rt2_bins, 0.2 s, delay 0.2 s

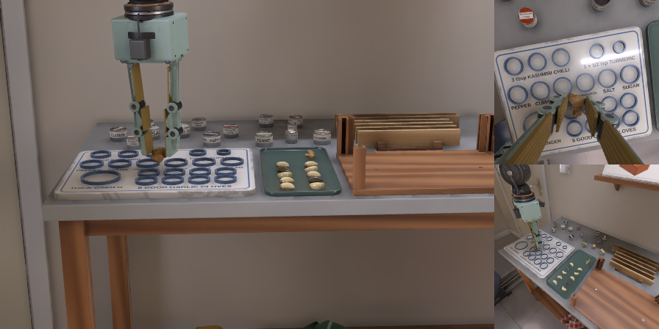R 462 -594 68, 1 -3 -100, -31 -95 2, 37. Camera -1024 -741 472, 96 -1 -29, -2 -100 -1

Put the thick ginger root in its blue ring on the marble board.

0 115 157 125 128 128 128 204
